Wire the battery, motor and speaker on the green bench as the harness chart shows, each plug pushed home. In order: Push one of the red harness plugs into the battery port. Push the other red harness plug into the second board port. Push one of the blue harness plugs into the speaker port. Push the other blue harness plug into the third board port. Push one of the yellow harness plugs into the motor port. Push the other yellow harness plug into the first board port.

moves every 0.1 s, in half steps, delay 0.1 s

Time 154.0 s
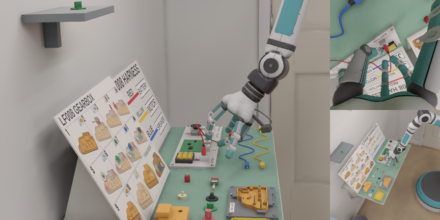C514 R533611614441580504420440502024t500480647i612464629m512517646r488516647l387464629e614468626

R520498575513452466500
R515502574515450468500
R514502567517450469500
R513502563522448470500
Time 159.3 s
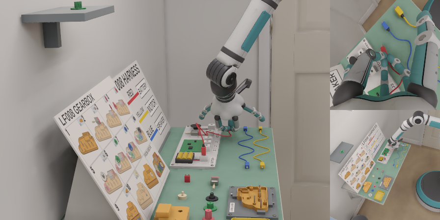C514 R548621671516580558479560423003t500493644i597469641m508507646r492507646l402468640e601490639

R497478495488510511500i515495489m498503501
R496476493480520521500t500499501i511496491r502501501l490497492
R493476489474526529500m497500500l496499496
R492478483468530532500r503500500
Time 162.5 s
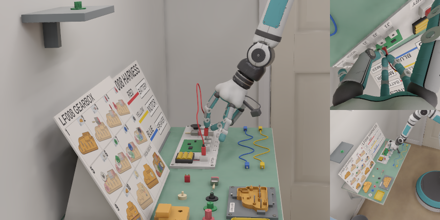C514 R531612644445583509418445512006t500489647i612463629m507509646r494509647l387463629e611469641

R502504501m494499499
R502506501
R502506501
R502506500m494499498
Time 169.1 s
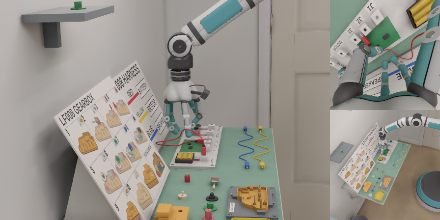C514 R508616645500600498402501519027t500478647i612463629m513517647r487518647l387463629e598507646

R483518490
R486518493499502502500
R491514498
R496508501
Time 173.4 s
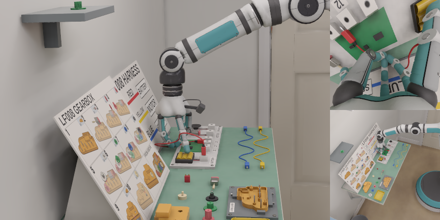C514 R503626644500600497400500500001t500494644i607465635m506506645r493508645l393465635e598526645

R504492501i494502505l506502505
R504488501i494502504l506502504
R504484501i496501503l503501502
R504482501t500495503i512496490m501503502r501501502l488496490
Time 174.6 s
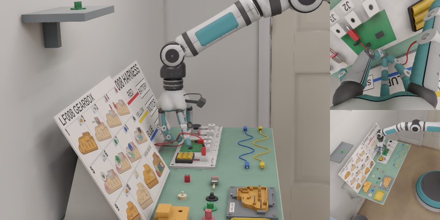C514 R504621644499600497400499500012t500486646i612464630m508511647r491511647l388463630e598517646

R528470522m504506500r496506500
R530466524500510500500
R530472522500524498500
R524478517501536498500
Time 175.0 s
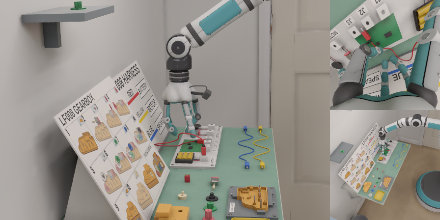C514 R509615649499600497400499508025t500479646i612464630m512517647r488517647l388463630e599502648

R519484512501546498500
R518488506501552498500
R518490506500554498500
R517492504500554500500
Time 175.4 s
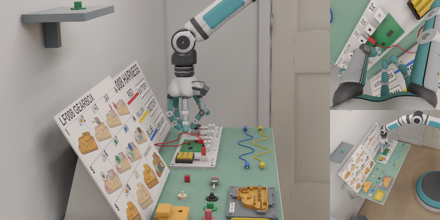C514 R513613651500600498412501548026t500479646i612464630m512517647r488517647l388463630e600496648

R515492505502554500500
R517494502501554498500
R517494502500554500500
R519496502500552500500
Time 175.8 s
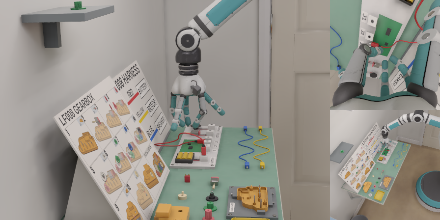C514 R516612651499600499434501575026t500479646i612464630m512517647r488517647l388463630e601492648

R519498502501552498500
R518500500501554498500
R518502500500554500500
R516506500500550500500
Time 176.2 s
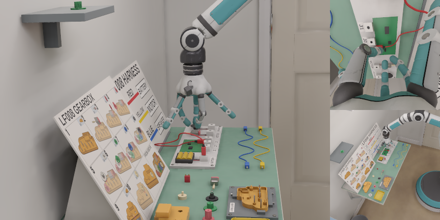C514 R519612651500600499468501595026t500479646i612464630m512517647r488517647l388463630e602489648

R515510503502546500500
R509512502502536500500
R504508501500522500500
R502504500500510500500
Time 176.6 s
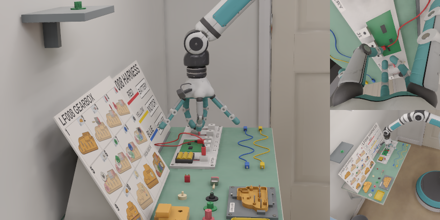C514 R521615651500600500495500600026t500479646i612464630m512517647r488517647l388463630e602489648

R502500500500504500500
hold
hold
R502502501499500506500
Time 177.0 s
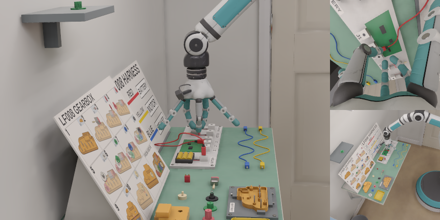C514 R521615651500600500496500600026t500479646i612464630m512517647r488517647l388463630e602489648

R504508501500500510500
R504514499503500512500
R504520499503500512500
R502522500500500510500
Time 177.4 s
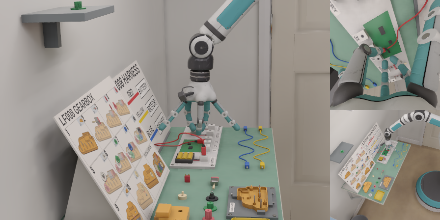C514 R521619651492600501496498600026t500479646i612464630m512517647r488517647l388463630e602487648

R502520501
R502518501500500502500
R502516501
R502512500
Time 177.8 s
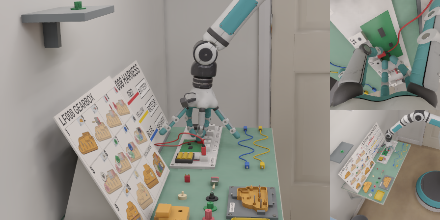C514 R521623651490600501496498600026t500479646i612464630m512517647r488517647l388463630e601489648

R502510501
R502506501
R502504501
hold
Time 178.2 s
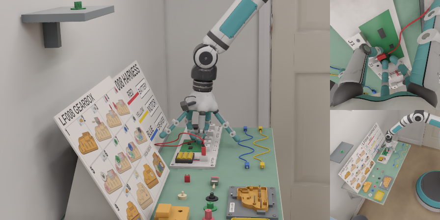C514 R521624651490599502496498600025t500479646i612464630m512517647r489517646l388463630e601491648

hold
R502500500r498500500
hold
Rt500502500i501500499m499498500r499498500
Rt500505500m497496500r501496500
hold
Rt500505500m497496500r502496500
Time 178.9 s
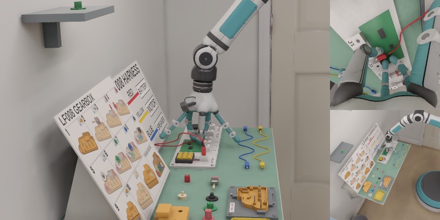C514 R521624651490599502496498600019t500483647i611464631m510514647r490514646l388463630e601491648

Rt500505500m497496500r502496500
Rt500505500m497496500r502497500
Rt500505500m497496500r503496500
Rt500500499m497496500r501500500
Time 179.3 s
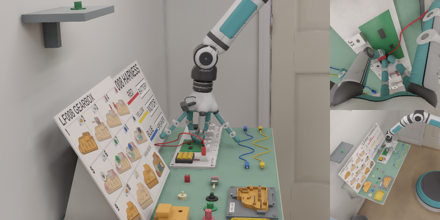C514 R521624651490599502496498600011t500487647i611464631m508511647r491512647l388463630e601491648

Rt500502499m499499499r501499499
Rt500506496i501500499m498496497r503496497l501500501
Rt500510495i497501502m497495496r504494496l504501504
Rt500510495i494502505m496494496r504493496l507502506
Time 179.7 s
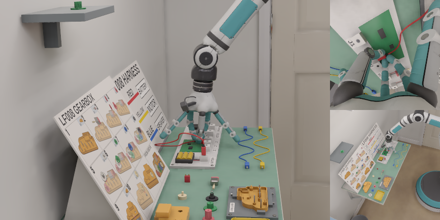C514 R521625651490599502496498600009t500488647i610464632m507510646r492511646l388463630e601491648

Ri494502505r504494496l507502506
Ri496501503l506502505
Ri497501502l506502505
Rl506502505
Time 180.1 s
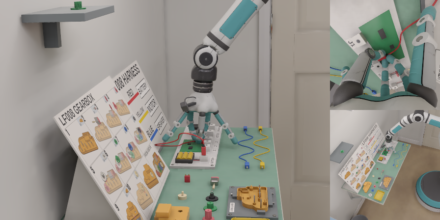C514 R521625651490599502496498600008t500489646i600468640m507509646r492511646l396466637e601491648

hold
hold
R500492502
R500482502
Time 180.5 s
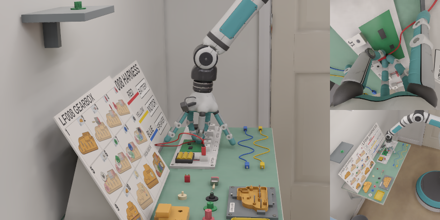C514 R521625651490599502496498600008t500489646i597469642m507509646r492511646l400467640e601491648

R502468501
R504456501
R512450506
R523454511500498500500
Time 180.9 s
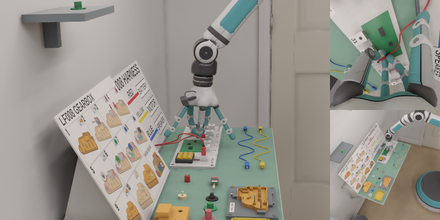C514 R522617651490599502496498600008t500489646i597469642m507510646r492511646l400467640e603484648

R535468517500490500500
R538484520501482498500
R536496520501470496500
R531498517501462496500
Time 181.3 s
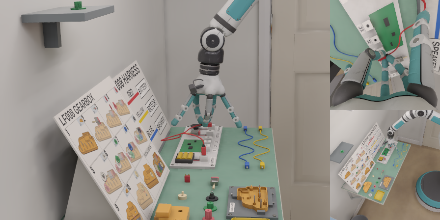C514 R528612654490600501487498599008t500489646i597469642m507510646r492511646l400467640e606477650

R528500514501458496500
R527498512501456498500
R526498513501454498500
R526498513501454498500
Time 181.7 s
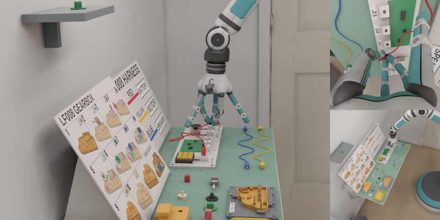C514 R535612657493600499452497588008t500489646i597469642m507510646r492511646l400467640e608474652

R526500513501456496500
R524498513501456498500
R524498513500454498500
R524500513500454498500
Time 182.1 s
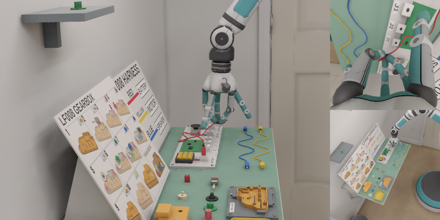C514 R540612660495600498426498567008t500489646i597469642m507510646r492511646l400467640e609472654

R524502515500454500500
R522504515500454500500
R522504515500454500500
R523506517500456498500
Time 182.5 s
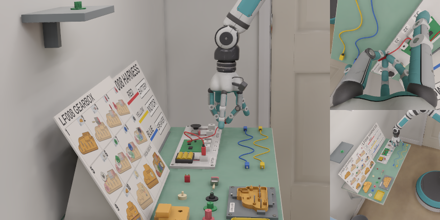C514 R544613663496600496408498538008t500489646i597469642m507510646r492511646l400467640e610471656

R521508520498456499500
R519512520498458500500
R520518522498462500500
R520524522500468500500
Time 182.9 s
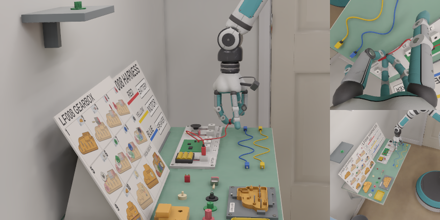C514 R548616667498600494400499508008t500489646i597469642m507510646r492511646l400467640e610472659

R517534519500480500500
R513538513
R508532508
R503518503
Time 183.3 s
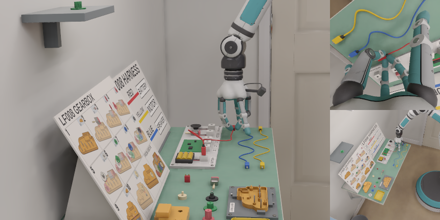C514 R551623670499600494400499499008t500489646i597469642m507510646r492511646l400467640e608477662

R502508500
hold
hold
hold
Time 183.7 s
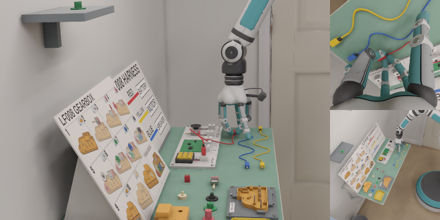C514 R551625670499600494400499500008t500489646i597469642m507510646r492511646l400467640e607478662

hold
hold
R500496500
hold
R500498500
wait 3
R502502501
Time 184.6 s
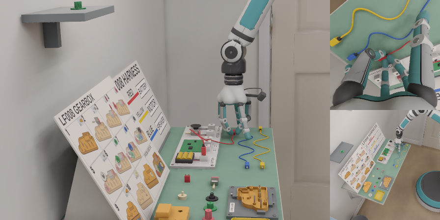C514 R551625670499600494400499500008t500489646i597469642m507510646r492511646l400467640e607478662

R502506501
R502506500
R502504500
R502504500
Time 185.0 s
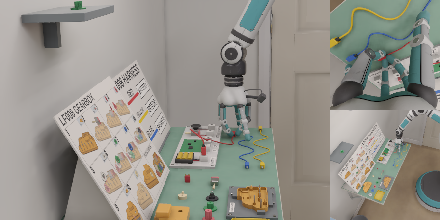C514 R551626670499600494400499500008t500489646i597469642m507510646r492511646l400467640e607479662

hold
hold
hold
Rt500506496i504498497m497495497r503495497l499500499
Rt500499498i508497494m501501498r500500498l494498495
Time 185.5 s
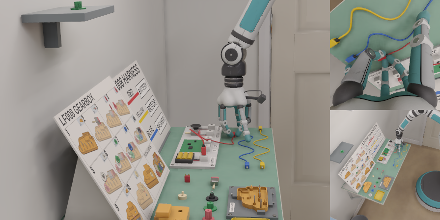C514 R551627670499600494400499500008t500489646i597469642m507510646r492511646l401468640e607479662

Rt500491500i513496490m505507500r496505500l493498494
Rt500489501m507509501r494507501l490497492
Rt500489501m506509501r494507501l490497492
Rt500495501i504499497m504505501r497504501
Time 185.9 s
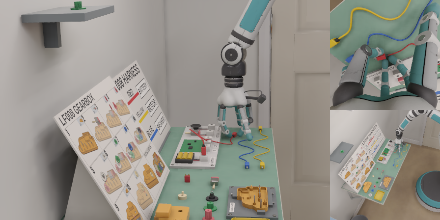C514 R551627670499600494400499500026t500478647i608465634m512517646r487517646l391464632e607479662

Ri504499496m501502500
Ri504499496
hold
R500492502i502499498
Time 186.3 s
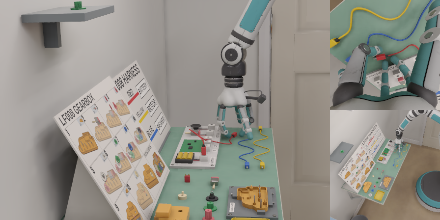C514 R551627670499600494400499500030t500477647i612464630m513519646r486519647l387463629e607479662

R500486502
R502480500
R502472500
R502462500
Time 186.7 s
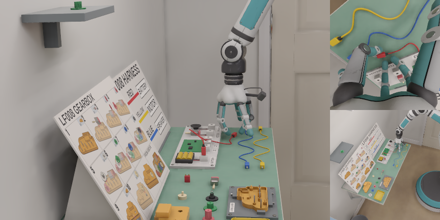C514 R551623670499600494400499500030t500477647i613464629m513519646r486519647l387463629e608476662

R502466501
hold
R502496500
hold
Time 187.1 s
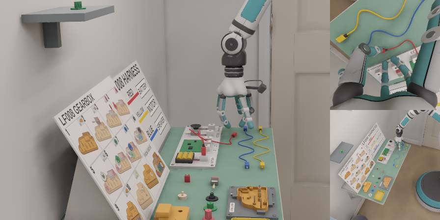C514 R551619670499600494400499500030t500477647i613464629m513519646r486519647l387463629e610473661

hold
R502494500501492498500t500503500m499498501r502497500
R502488500503484495500t500504499m499498500r502498499l501500501
R500486500508468490500t500507497i495501504m497496498r504495498l503501503
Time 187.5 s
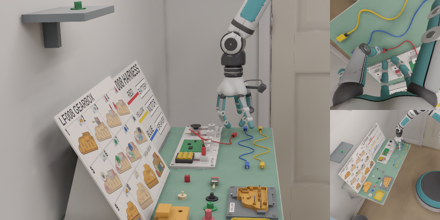C514 R551618670501600495400501494027t500479647i613464629m513518647r488517647l387463629e610473661

R500484498513454485500t500501500i501500500m499498500r501499500l501500500
R497484497518444479500l499500499
R497486497521440477500
R499488496525440474500
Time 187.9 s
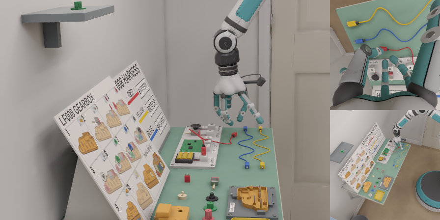C514 R550615670514599510411517458023t500480647i613464629m512516647r489516647l390464631e607476655

R499488494526440471500l497499497
R496496493528442471500
R496506493530444470500
R499512494530450470500
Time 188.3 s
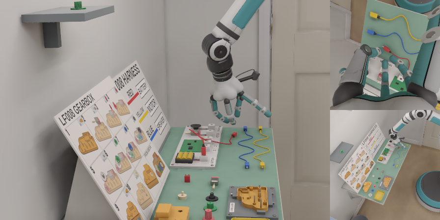C514 R550614670524590537442544432024t500480647i613464629m512516647r489516647l389464631e604483646

R501512496529456473500
R501512498522470480500
R501512498512484489500
R502506500505494497500
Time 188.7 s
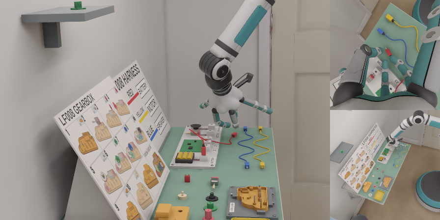C514 R550617669527578557467563429024t500480647i613464629m512516647r489516647l389464631e601492639

R502502501502498500500
hold
hold
R500508502
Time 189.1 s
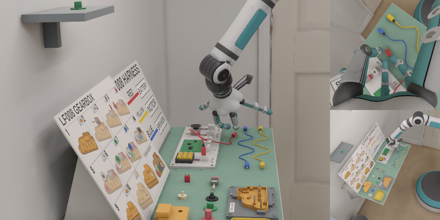C514 R550617669526578557468563429024t500480647i613464629m512516647r489516647l389464631e601492638

R502518501
R502526501
R502526501500498500500
R502522501
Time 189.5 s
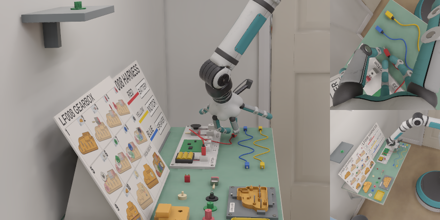C514 R550623669526578557468563429024t500480647i613464629m512516647r489516647l389464631e600496638

R502518501
R500512502
R500508502t500502500m498498500r501498500l498499498
R502504501t500506500m497496500r503496500
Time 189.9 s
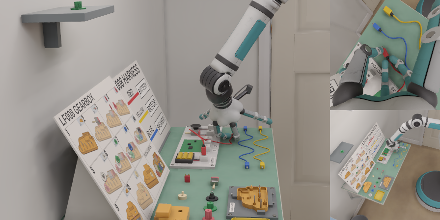C514 R550625669526578558468563429022t500480647i613464629m512515647r489515646l389464631e599499638

R502504501m497496500r503496500
Rt500506500m497496500r503496500l499500499
R500502502t500501500m499500500r501500500
R502502501t500504497i498500502m497497498r503498498l501500501
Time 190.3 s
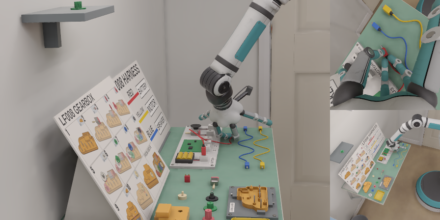C514 R550626669526578557468563429011t500487647i613464629m509510647r491511646l388464630e599500638

R502502501t500506496i494502505m496496497r504496497l503501503
Rt500506497r504497498l505502504
Ri494502505l506502505
Rt500501500i494502505
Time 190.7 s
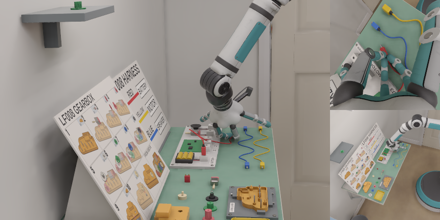C514 R550627669526578557468563429004t500493643i607466634m509508645r492508645l393465635e599500638

Ri494502505l506502504
R500494502i494502504l505502504
R500488502i496501503l505502503
R502482500i497501502l505501503
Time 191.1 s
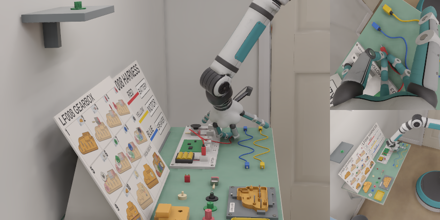C514 R550626669526578557468563429004t500493644i600468639m509508645r492508645l399467639e599499638

R502478500i497501502r503499499l503501502
R502478501i498500501l503501502
R502484501
Ri499500501m496499499
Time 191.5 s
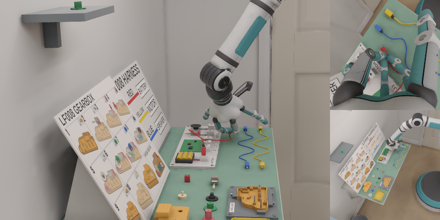C514 R550622669526578557468563429004t500493644i598468641m509508645r492508645l403469641e600496638

Ri499501501
Ri499501500
Ri501500499
Ri500500499
R500492500i499500500
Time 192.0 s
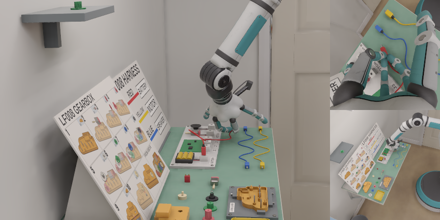C514 R550622669526578557468563429004t500493644i598469641m508507646r492508645l403469641e600496638

R500484500499500502500
R499478496492506510500
R497476495484514518500
R493476489475520526500
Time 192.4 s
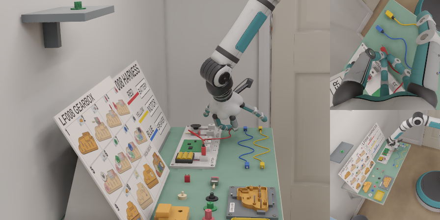C514 R549619668524581554463559428004t500493644i596469641m508507646r492508645l403469641e602489640

R491478486471524534500
R490482482469528536500
R490486484470530538500
R490488484470532538500
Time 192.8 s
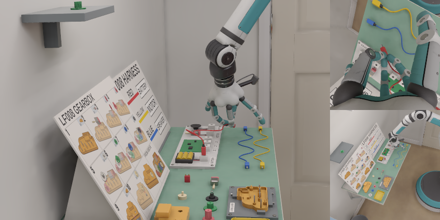C514 R546615664507595530436528429004t500493644i596469641m508507646r492508645l403469641e606477645

R492488483470534538500
R492490481471536535500
R492492481473536535500
R490492482476536536500
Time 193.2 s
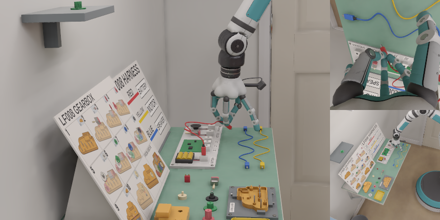C514 R543614659486598511416494446004t500493644i596469641m508507646r492508645l403469641e611469649

R492492481476536536500
R491492479478538536500
R491492478480538538500
R490492474482538539500
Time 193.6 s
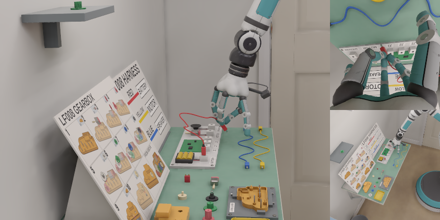C514 R540612655465594503410468471004t500493644i596469641m508507646r492508645l403469641e613465650

R489494472484536539500
R484494469484534539500
R482494467486532538500
R481498472491528533500
